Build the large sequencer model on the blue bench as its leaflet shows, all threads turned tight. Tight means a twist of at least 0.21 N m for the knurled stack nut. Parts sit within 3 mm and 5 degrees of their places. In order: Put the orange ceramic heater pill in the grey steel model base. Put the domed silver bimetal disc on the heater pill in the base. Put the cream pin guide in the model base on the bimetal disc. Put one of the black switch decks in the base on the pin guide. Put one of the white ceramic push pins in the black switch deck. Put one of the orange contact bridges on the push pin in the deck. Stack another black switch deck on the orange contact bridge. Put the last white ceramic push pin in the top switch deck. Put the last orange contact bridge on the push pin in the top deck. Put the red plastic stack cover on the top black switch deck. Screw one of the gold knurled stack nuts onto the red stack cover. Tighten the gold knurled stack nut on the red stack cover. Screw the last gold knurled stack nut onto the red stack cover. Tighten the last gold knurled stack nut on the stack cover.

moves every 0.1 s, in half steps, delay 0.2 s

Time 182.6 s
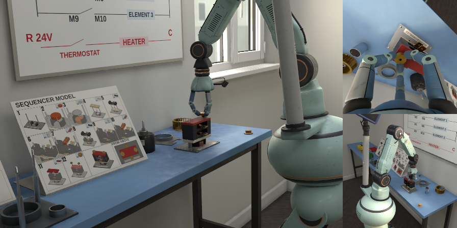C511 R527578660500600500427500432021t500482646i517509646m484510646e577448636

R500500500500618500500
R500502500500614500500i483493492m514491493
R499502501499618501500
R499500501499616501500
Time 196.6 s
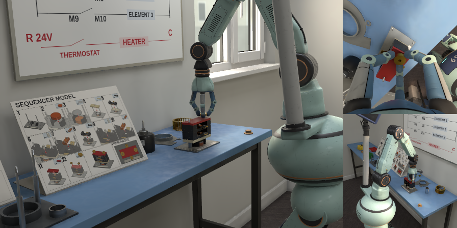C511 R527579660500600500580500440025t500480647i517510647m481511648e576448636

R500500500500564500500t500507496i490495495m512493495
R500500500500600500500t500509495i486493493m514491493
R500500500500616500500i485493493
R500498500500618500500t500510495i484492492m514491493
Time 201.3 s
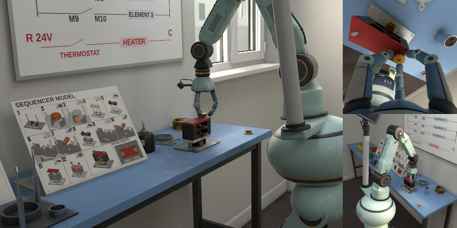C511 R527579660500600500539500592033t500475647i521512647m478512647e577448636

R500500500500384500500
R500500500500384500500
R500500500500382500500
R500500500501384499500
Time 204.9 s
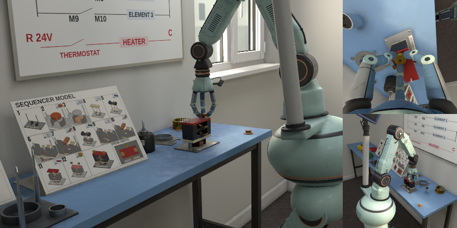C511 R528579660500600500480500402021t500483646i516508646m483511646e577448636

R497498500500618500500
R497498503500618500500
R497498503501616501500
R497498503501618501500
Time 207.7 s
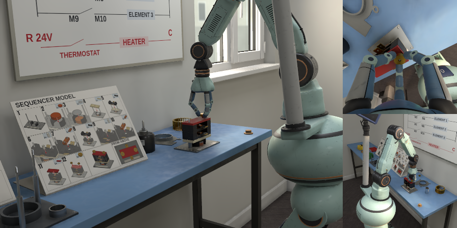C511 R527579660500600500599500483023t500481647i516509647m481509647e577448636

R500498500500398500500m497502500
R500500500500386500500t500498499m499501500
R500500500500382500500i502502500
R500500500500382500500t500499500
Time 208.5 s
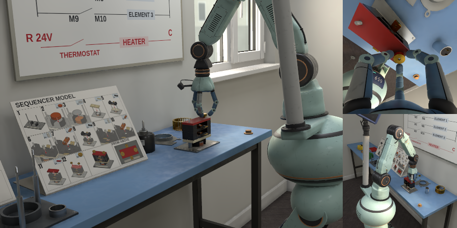C511 R527579660500600500518500598033t500476647i521513647m478512647e577448636

R500500500500384500500
R500500500500384500500
R500500500500382500500
R500500500500384500500
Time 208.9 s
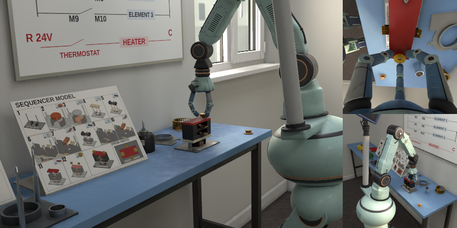C511 R527579660500600500435500576034t500475646i521512647m478513647e577448636

R499500501500382500500
R499500501500382500500
R500500500500382500500
R500500500501386499500
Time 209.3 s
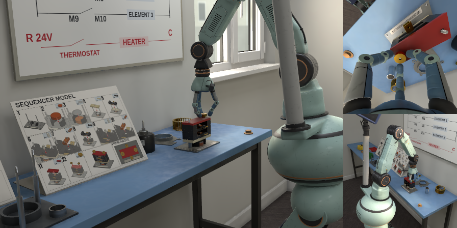C511 R527579660500600500400500497034t500475646i521512647m478513647e577448636

R500500500501382499500
R500500500500382500500
R500500500500382500500
R500500500500384500500
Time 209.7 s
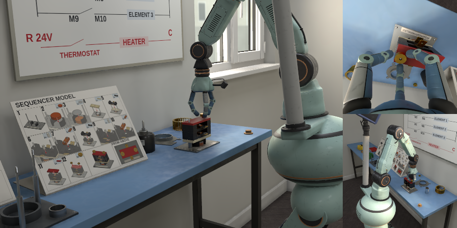C511 R527579660500600500438500421034t500475646i521512647m478513647e577448636

R500500500500384500500
R500500500500384500500
R500500500500384500500
R500500500500384500500
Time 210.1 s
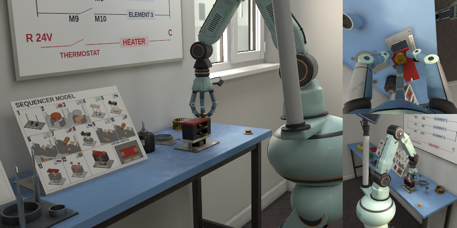C511 R527579660500600500521500402034t500475646i521512647m478513647e577448636

R500500500501390501500
R501500499501432501500
R501500499500474500500
R500500500
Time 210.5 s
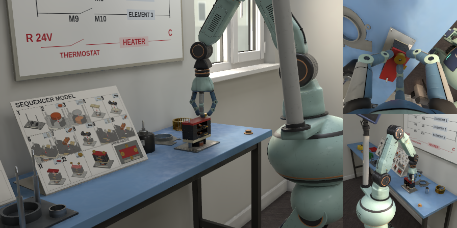C511 R527579660500600500581500441034t500475646i521512647m478513647e577448636

hold
hold
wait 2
R500502500
hold
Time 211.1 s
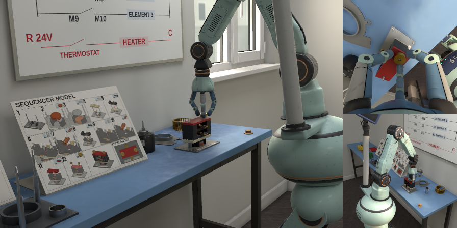C511 R527579660500600500582500443034t500475646i521512647m478513647e577448636

hold
hold
R500500500500502500500t500504500i495497500m504497500
hold
R500500500500504500500t500504500m504497500
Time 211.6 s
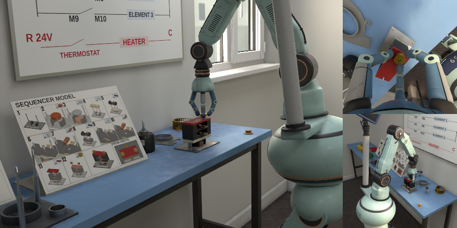C511 R527579660500600500582500442032t500476646i521512647m479512647e577448636

R500500500500506500500t500504500i495497500m501500500
R500500500500514500500t500504501i495497500
R500500500500528500500t500502499i496498498m504498498
R500500500500560500500t500505497i492496495m510494495
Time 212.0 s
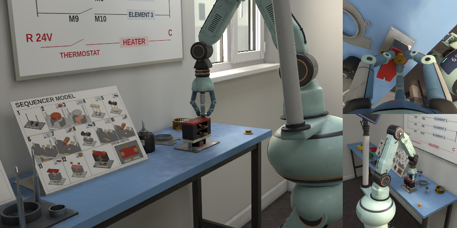C511 R527579660500600500578500438024t500480647i516509648m481511647e577448636

R500500500500592500500t500509495i487494492m513491493
R500500500500606500500
R499498501500610500500t500509496i485495493m513490493
R497498500500610500500t500510495i483495492m514489492
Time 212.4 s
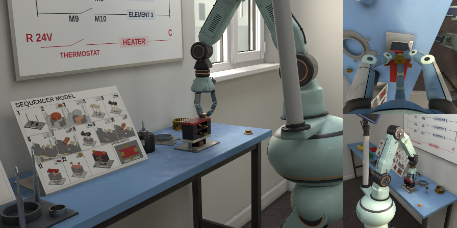C511 R528579660500600500528500404021t500482646i516507646m483511646e576448636

R497498500500612500500t500511495i482495491m515488492
R499498501500610500500
R499498501500610500500
R499498501500610500500t500510495
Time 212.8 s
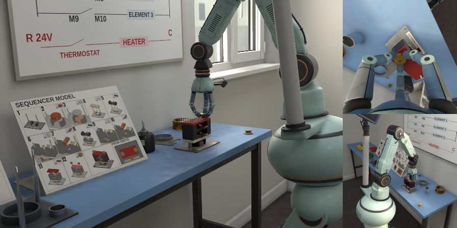C511 R528579660500600500448500415021t500482646i516507646m484511646e576448636

R497498503500612500500
R497498503500612500500
R497498503501610501500i481496491m513487492
R499498504501610501500
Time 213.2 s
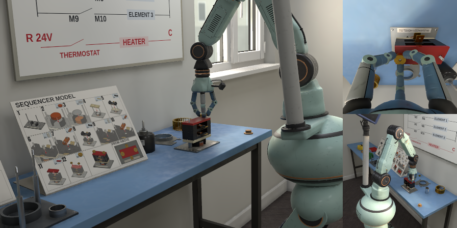C511 R528579660501600500402500481021t500482646i516507646m484511646e576448636

R499498504500610500500
R499498504499612501500
R500498503499610501500t500511495i480498491
R502498504500612500500
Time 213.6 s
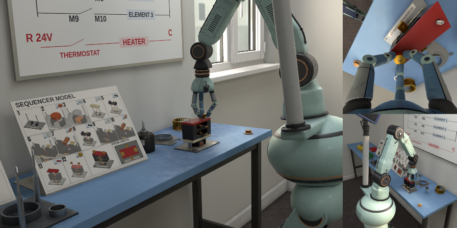C511 R527579660500600500419500559021t500481646i516506646m484510646e576448636

R502498504500602500500
R500498503500564500500
R501498501500524500500i479501491m511486493
hold
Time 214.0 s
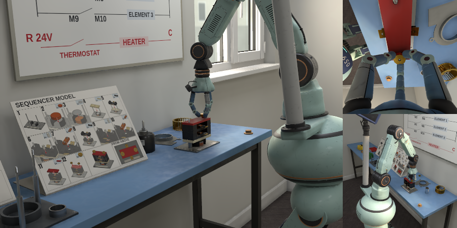C511 R527579660500600500475500597020t500481646i517505646m485511646e576448637

R500500500500498500500
R501500501500496500500i478502491m510484492
hold
R501500501
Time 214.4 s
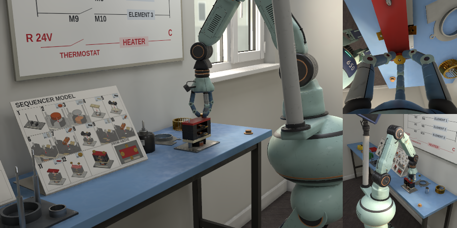C511 R527579660500600500476500597020t500481646i516505646m484511646e576448636

hold
R501500501500506500500t501516492i473500486m516481487
R501500501500520500500t501521489i467497481m522478482
R501500501500530500500t501521488i467496480m523477481
R501498501500534500500t501521488i467496480
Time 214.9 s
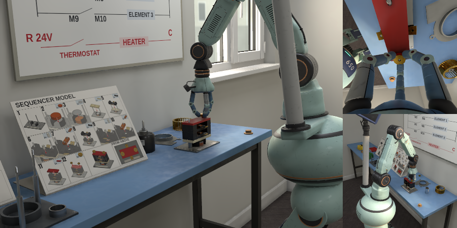C511 R527579660500600500479500598020t500482646i516506646m484510646e576448636

R503498500500536500500i467497480
R504498501500536500500t501520489m523477481
R504498501500536500500
R504498501500536500500
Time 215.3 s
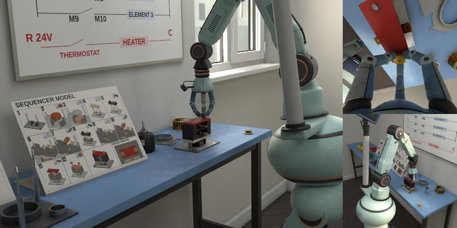C511 R527579660500600500504500600019t500482645i515506646m484510646e576448636

R504498501499536499500
R503498500499536499500t501520489i466499480m522475480
R503498500500532500500
R504498501500524500500
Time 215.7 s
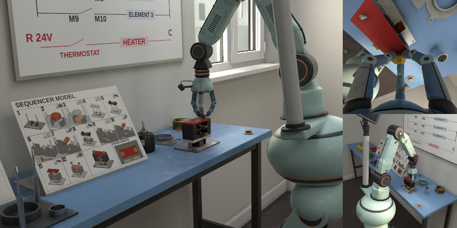C511 R527579660500600500530500596019t500482645i516505646m485511646e576448637

R504498501500516500500t501520489i466501480m521473480
R504498501500514500500
R506498500500514500500
R501500501500496500500t501520489i465502480m520472480
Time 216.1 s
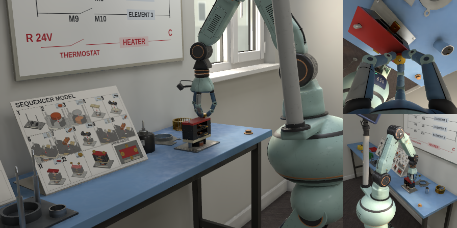C511 R527579660500600500544500590019t500482645i516504646m485512646e576448636

hold
hold
hold
Rt501520489i466502481m521472480
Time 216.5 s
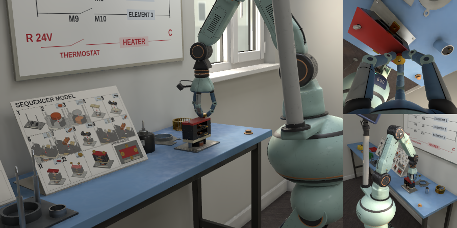C511 R527579660500600500542500591019t500482645i515505645m484511646e576449637

R503500500500498500500t501512494i478500489m516483489
R503500500500484500500t500502499i496500499m503497499
R503500500500474500500t500498500i501501500m499501500
R503500500500468500500t500497500i503502500m497502500
R500500500500472500500t500494500i507506500m494503500
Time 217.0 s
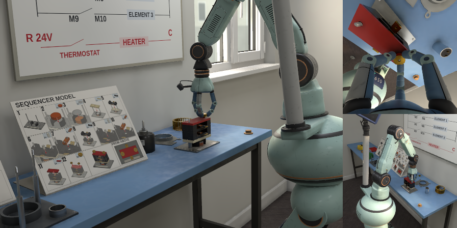C511 R527579660500600500529500596023t500480646i517505646m483512647e576448636

R500500500500484500500t500492500i507508500m494502500
R500496500t500495501
R500484500i502503501m498500500
R500470500
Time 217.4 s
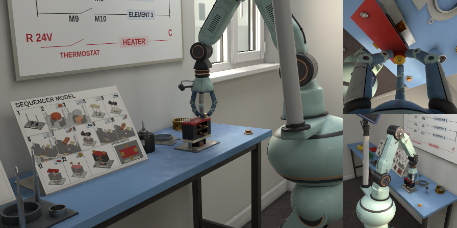C511 R527579660500600500519500598037t500473646i524512646m477514647e576448636

R500458500
R501460499
R501478499i499501500
R500494500
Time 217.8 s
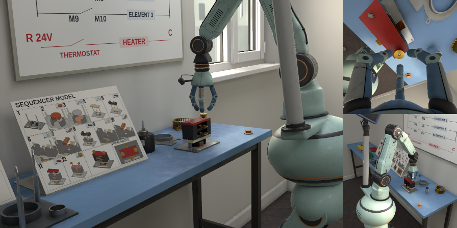C511 R527571660500600500519500598038t500473647i524513647m477514647e582446634

R499500501
hold
R490502502500494500500t500498500i502501500m498501500
R466502501499478499500
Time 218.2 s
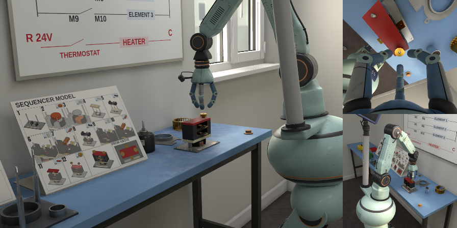C511 R527571660500600500519500598038t500473647i523514647m477514647e582446633

R446504502499462499500
R436512503499450499500
R436516503500444497500
R442518500500442497500
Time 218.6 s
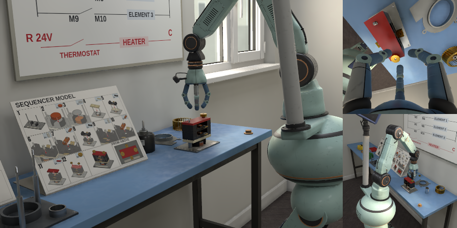C511 R517572660501600499493501600042t500471647i525515647m475515647e574449636

R446516502499442499500
R452516501499442499500
R453516503501444499500
R455516501501444499500
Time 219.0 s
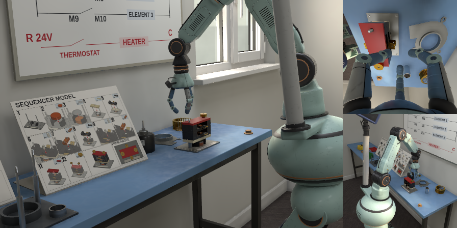C511 R505575661504600500451502587042t500471647i525515647m475515647e564455638

R456514500501444499500
R455514501501442499500
R456514503501442499500
R458514501501442499500
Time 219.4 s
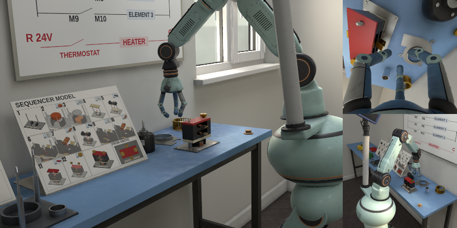C511 R495579661505600503419503559042t500471647i525515647m475515647e556460639

R459514500501442499500
R460514501503442500500
R460514501503444500500
R459516500503442500500
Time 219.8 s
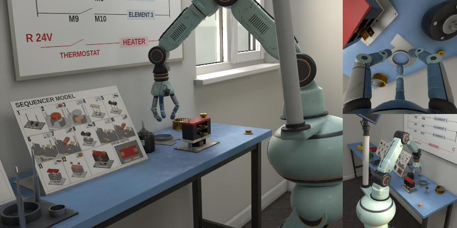C511 R486582661505600506402504519042t500471647i525515647m475515647e550465639

R458516501503442500500
R459516503503444500500
R459516503503444500500
R458514501501442501500
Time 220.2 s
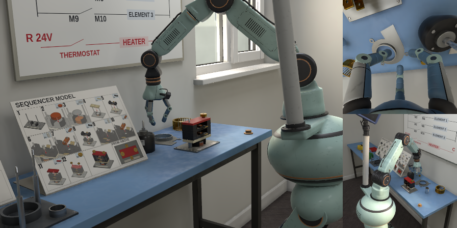C511 R477585661502600509403504476042t500471647i525515647m475515647e544471639

R455516501501442501500
R455518501504442501500
R452518501504442501500
R451520503503442503500
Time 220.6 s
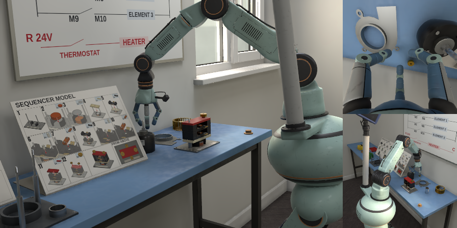C511 R467589662498599511423505436042t500471647i525515647m475515647e539477639

R448522503501442501500
R442524503501444501500
R441528502503448503500
R449530502502460504500
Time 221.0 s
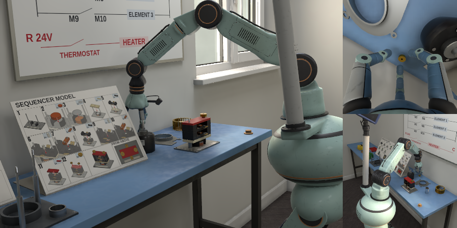C511 R455594662493599510457506410042t500471647i525515647m475515647e532486640

R463526501500472503500
R482514502
hold
R500500500
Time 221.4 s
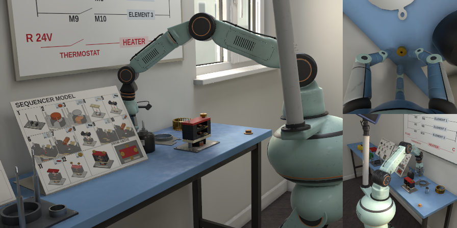C511 R447599662490599508478506403042t500471647i525515647m475515647e528494641

hold
R500506500500500500500
R503520500497500497500
R503532500496500493500
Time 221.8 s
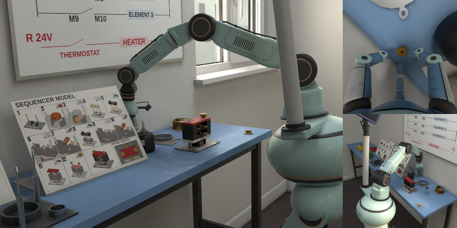C511 R447599662489599508478506403042t500471647i525515647m475515647e528494641

R503532500491498489500
R500524500491498489500
R500512500496500493500
R500504500
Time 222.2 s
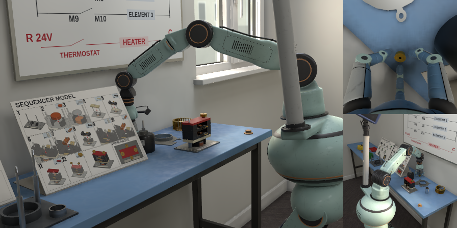C511 R448606662496600503479502402042t500471647i525515647m475515647e525502642

hold
hold
Rt500505500i495497500m504497500
hold
Rt500505500i495497500m504497500
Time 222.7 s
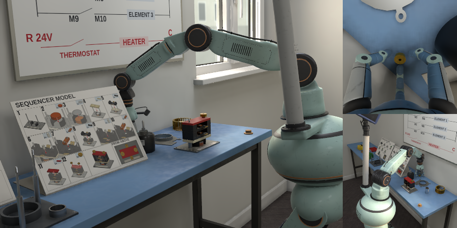C511 R448606662497600503479502402042t500471647i525515647m475515647e525503642

Rt500505500i495497500m504498500
Rt500505500i495497500m504498500
Rt500505500i495497500m504498500
Rt500505500i495497500m504497500
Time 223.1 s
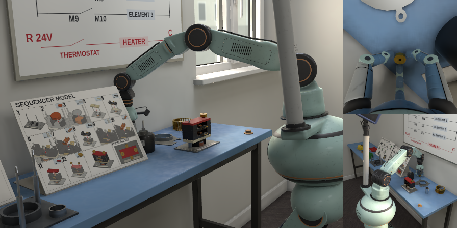C511 R448606662497600503479502402028t500478647i519511647m480511647e525503642

Rt500501500i498499499m501500500
Rt500503498i494496496m505497497
Rt500506496i490494494m509495495
Rt500509496i488493494m512493494
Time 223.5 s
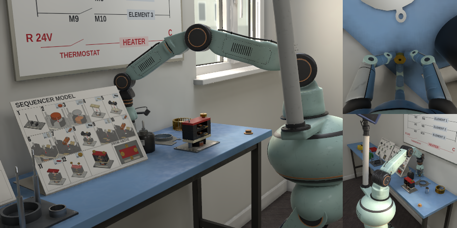C511 R448606662497600503479502402024t500481647i517510648m481511647e525503642

Rm511494495
Rt500505498i492496497m508496497
hold
hold
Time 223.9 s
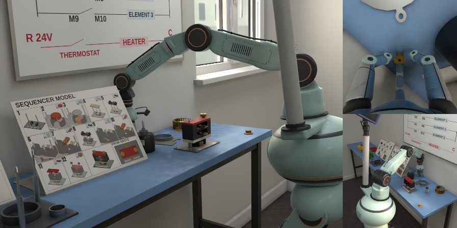C511 R448606662497600503479502402021t500482646i515509646m482510646e525503642

hold
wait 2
R500498500
R500494500
R500490500500500503500
